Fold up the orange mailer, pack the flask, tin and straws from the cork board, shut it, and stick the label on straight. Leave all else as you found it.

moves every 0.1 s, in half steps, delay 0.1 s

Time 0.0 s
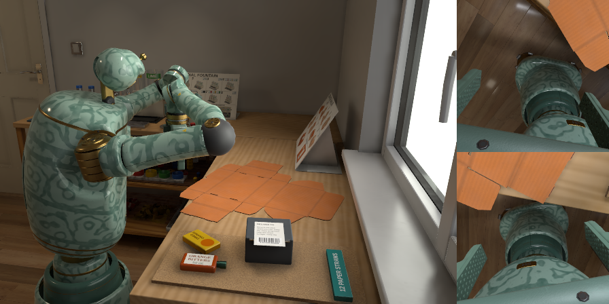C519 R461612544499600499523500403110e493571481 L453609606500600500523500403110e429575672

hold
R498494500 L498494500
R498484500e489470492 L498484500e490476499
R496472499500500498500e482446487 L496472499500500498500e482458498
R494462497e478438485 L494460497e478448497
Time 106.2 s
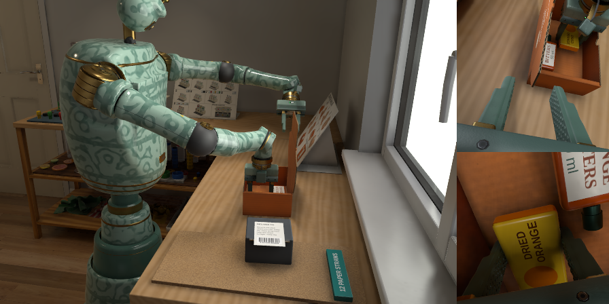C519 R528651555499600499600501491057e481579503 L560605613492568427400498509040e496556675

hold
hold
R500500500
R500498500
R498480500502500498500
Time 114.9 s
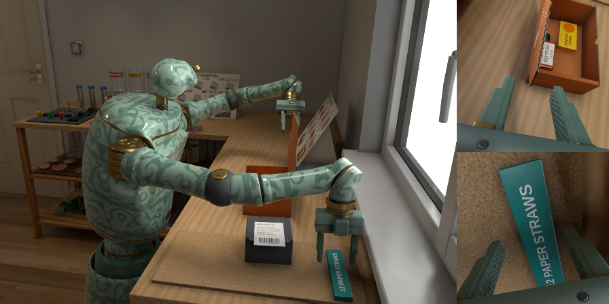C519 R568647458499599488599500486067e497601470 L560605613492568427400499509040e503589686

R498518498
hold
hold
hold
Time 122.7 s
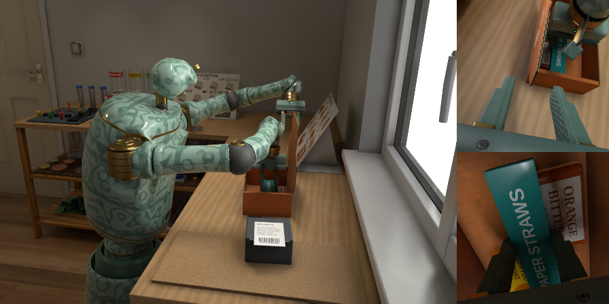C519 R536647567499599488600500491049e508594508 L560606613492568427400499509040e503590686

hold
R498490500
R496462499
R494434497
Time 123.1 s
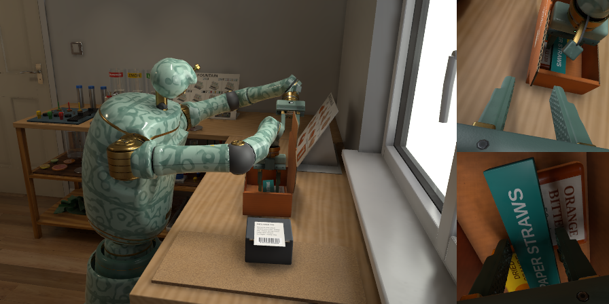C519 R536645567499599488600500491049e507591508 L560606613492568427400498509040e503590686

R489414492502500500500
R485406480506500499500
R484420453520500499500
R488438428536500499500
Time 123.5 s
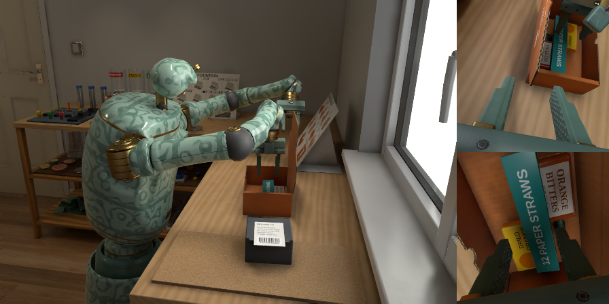C519 R533625562500600495600499491049e505580499 L560605613492568427400499509040e503590686

R492452412545500498500e473540361
R495456408547500498500
R495458406549500499500
R493458406549500499500
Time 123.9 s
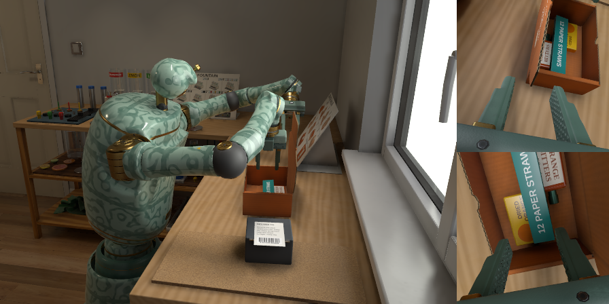C519 R532616545502597525600500491049e496590469 L560606613492568427400498509040e503590686

R493458406549500499500
R495458406549500499500
R501458407547500498500
R514464415541500498500
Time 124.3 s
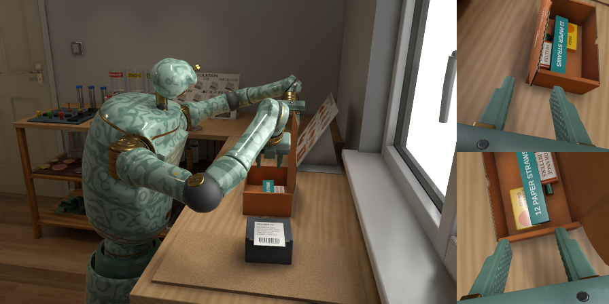C519 R531606522504578562600502491049e480600451 L560605613492568427400499509040e503590686

R541480437529500498500
R566498459516500500500
R580510479506500501500
R574514490
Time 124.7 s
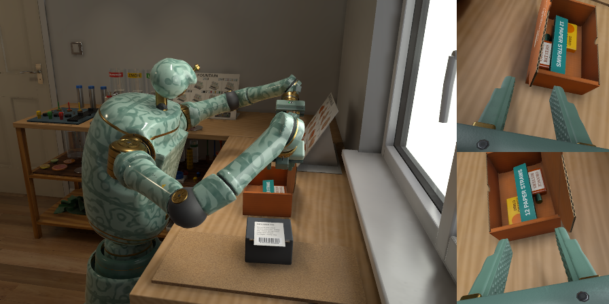C519 R544604512505568573600502492049e482602452 L560606613492568427400498509040e503590686

R545508496
hold
hold
hold
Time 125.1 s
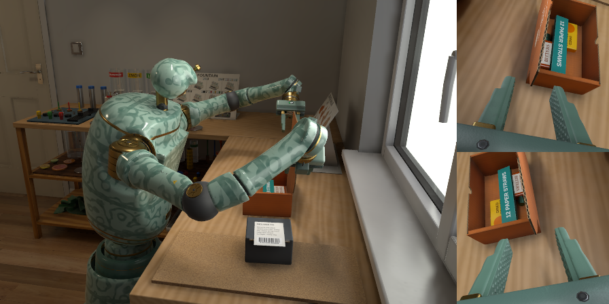C519 R549605511505568573600502491049e485602455 L560605613492568427400499509040e503590686

R500502500
R500502500 L500500500
Re499500504 Le498496500
L498500500
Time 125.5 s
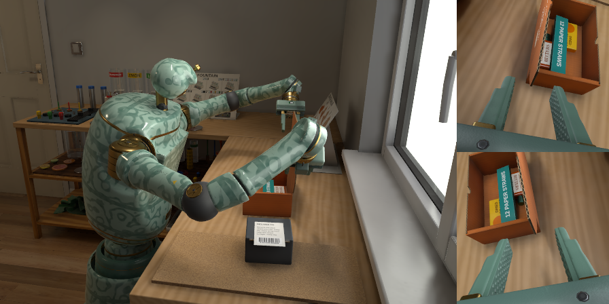C519 R550605511505568573600502491049e485602456 L560606613492568427400498509040e503589686

Re495492505 Le496488499
R500502502e491490505 Le494484499
Re491486507 Le494482497
Re491488507 Le494482497
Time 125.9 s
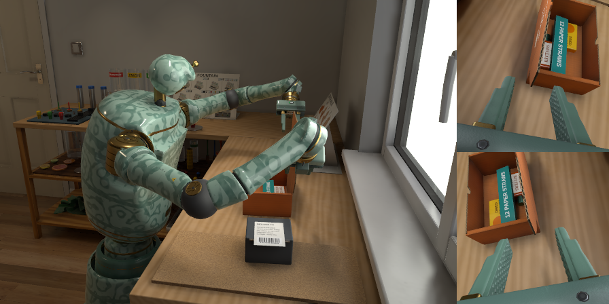C519 R550605511505569573600502491049e484600457 L560606613492568427400498510040e502587685

R500500500e489484509 Le492478497
Re488482511 L500502500e492476497
Re486478510 Le493474495
Re486478510 Le493474495
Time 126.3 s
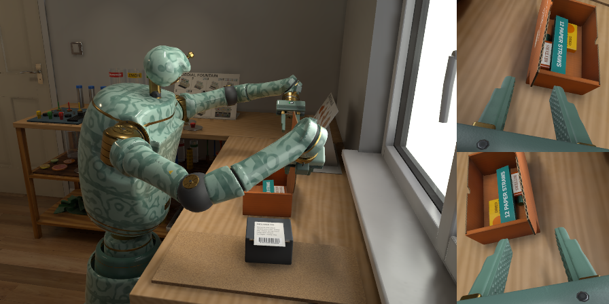C519 R550605511505568573600502491049e482595459 L560606613492568427400498510040e501581685

Re488478512 L500500500e493474495
Re488478512 Le493472495
Re488478512 Le493476495
Re490476513 Le493476493
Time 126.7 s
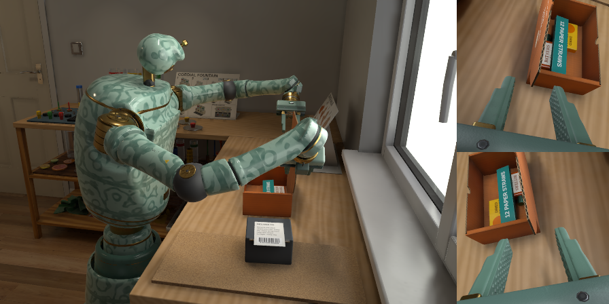C519 R550605511505568573600502491049e479590462 L560606613492568427400498510040e499575683

Re490476515 L500498500e493474493
R498500500e490476515 Le493474491
Re490472515 Le493474491
Re492472515 Le495474491
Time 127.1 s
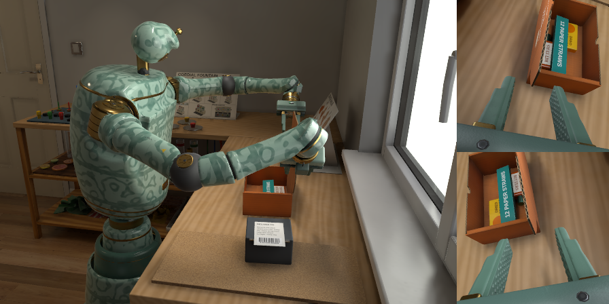C519 R550605511505568573600502491049e477585465 L560606613492568427400498510040e498570681

Re492474515 L500498500e495474491
R498498500e494474515 Le495476491
Re494472517 Le495476489
Re493468519 Le495474489
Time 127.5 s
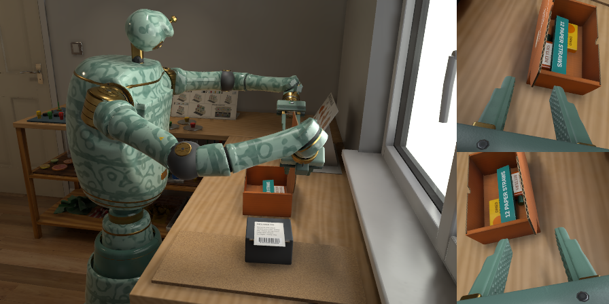C519 R550605511505568573600502491049e476579469 L560606613492568427400498510040e497564679

Re496472518 L498498502e495476489
Re498478514 L500498502e497482494
R500498500e499484510 Le499488494
Re499486506 Le499490496
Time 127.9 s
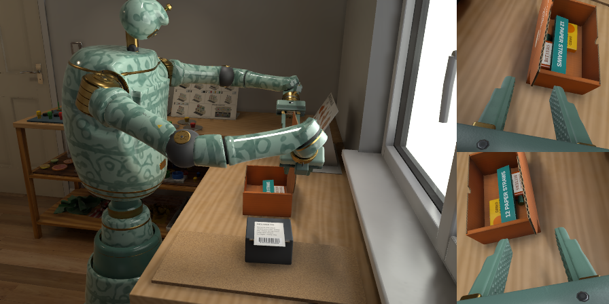C519 R550606511505568573600502491049e475574472 L560606613492568427401498510040e496560677

hold
R498496500e499494504 L498494500e498494500
hold
L500496500
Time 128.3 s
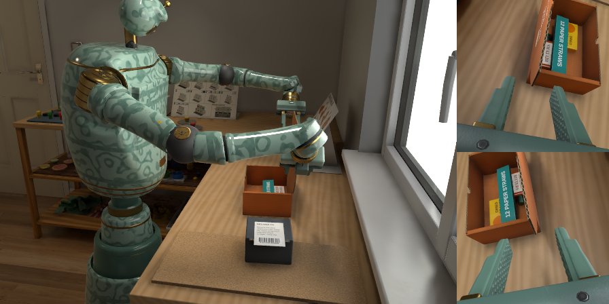C519 R550605511505568573600502491049e475572473 L560605613492568427400498510040e496559676

hold
hold
hold
R499516520500500500491 L495516479500498500500e501518496
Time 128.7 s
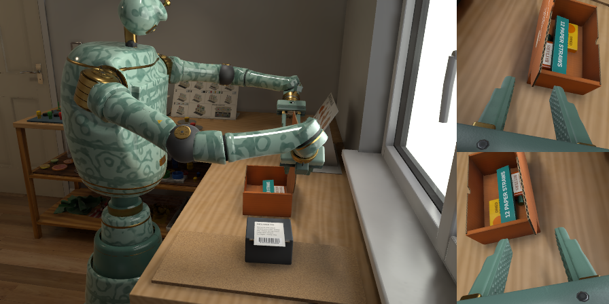C519 R550605511505568573600502491049e475572473 L560606613492568428400498510040e496559676

R500536540500502500500 L493536461e500538488
R503544549 L494546453500498500500e502542482
R502538545502502500500 L494540457498498500500
R500522526 L494524473
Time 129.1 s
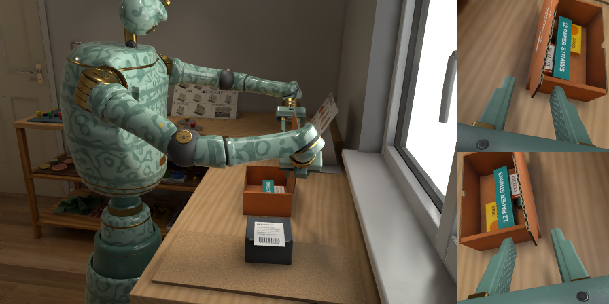C519 R550614520506568573599502490040e475578477 L559614604493568427400498508040e497567673

R499506508 L497506492500498500500
hold
R498498500
hold
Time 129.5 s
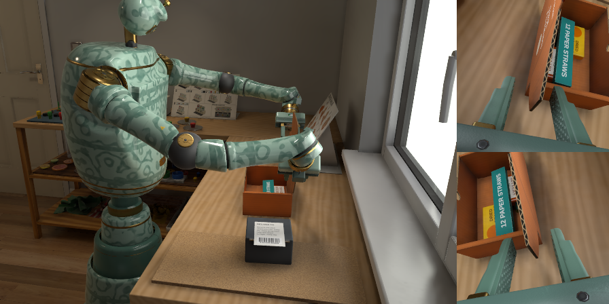C519 R550615522506568573599502490040e475578477 L559615603493568427400498508040e497567672

hold
hold
R500496500
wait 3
R498500500500500500460 L500498500500500500460
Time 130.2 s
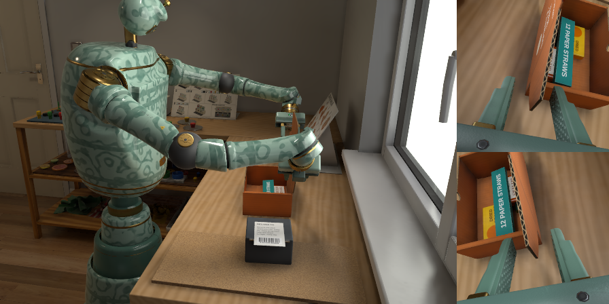C519 R551615522506568573599502490040e475578477 L559615603493568427400498508040e497567672

hold
L498498500
hold
hold
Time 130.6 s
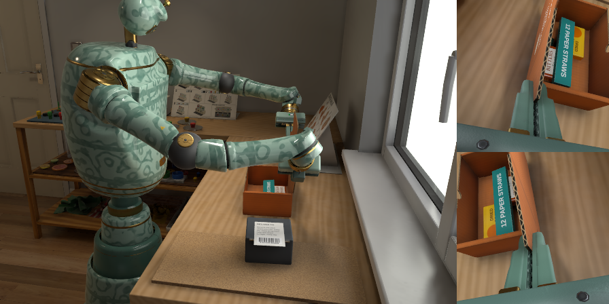C519 R550615522506568573599502490002e475578477 L559615603493568427400498507002e497567672

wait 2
R498500502 L498500500
R494500503498514500500 L494500499500488500500
R485500504498536498500 L484502498502464498500
R477500507498552498500 L474502496502446498500
R472500510499560496500 L468504496502438498500
